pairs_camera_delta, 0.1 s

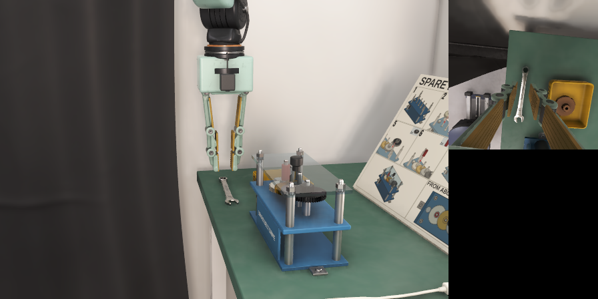R 1 24 1106, 0 97 25, 99 -3 12, 30. Base. Camera 370, 0 -97 -25

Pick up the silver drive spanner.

position x=+1 y=+11 z=+3 rotation rx=+0.1 ry=+0.1 rz=+0.0 | base forward=+0 left=+0 turn_left=+0.0
